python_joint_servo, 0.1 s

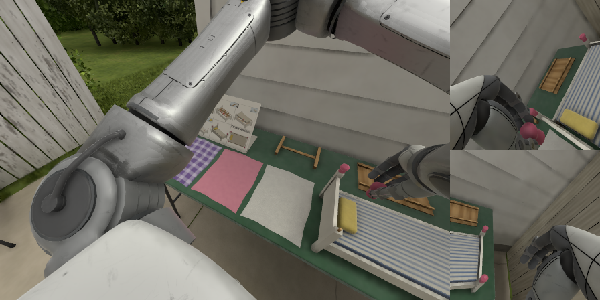R joints 122 118 -100 112 -92 78 -142, 458 -504 478, 0 0 -100, 94 -35 0, 59, tips 12 13 134, 25 89 136, 7 89 136, -11 89 131. L joints 118 31 -83 112 -108 89 -88, 481 -75 397, 17 20 -97, -97 23 -13, 20, tips 15 -30 134, 24 -66 136, 6 -66 135, -11 -61 131. Torso joints 752. Base. Head 42 44. Camera 112 48 695, 53 48 -69, 67 -74 0
right.servo_j([2.121, 2.060, -1.739, 1.953, -1.614, 1.362, -2.487])
right.gripper.move(0.059)
right.move_thumb(0.012, 0.013, 0.134)
right.move_index(0.025, 0.089, 0.136)
right.move_middle(0.007, 0.089, 0.136)
right.move_ring(-0.011, 0.089, 0.131)
left.servo_j([2.058, 0.533, -1.443, 1.959, -1.880, 1.546, -1.544])
left.gripper.move(0.020)
left.move_thumb(0.015, -0.030, 0.134)
left.move_index(0.024, -0.066, 0.136)
left.move_middle(0.006, -0.066, 0.135)
left.move_ring(-0.011, -0.061, 0.131)
torso.move(0.752)
base.move(0.000, 0.000, 0.000)
head.move(0.734, 0.769)

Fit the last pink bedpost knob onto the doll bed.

right.servo_j([2.121, 2.054, -1.738, 1.954, -1.616, 1.364, -2.480])
right.move_thumb(0.013, 0.013, 0.134)
left.servo_j([2.054, 0.539, -1.444, 1.962, -1.881, 1.543, -1.545])
left.gripper.move(0.005)
left.move_thumb(0.016, -0.055, 0.126)
left.move_index(0.022, -0.049, 0.129)
left.move_middle(0.006, -0.059, 0.132)
base.move(-0.015, -0.025, 0.030)
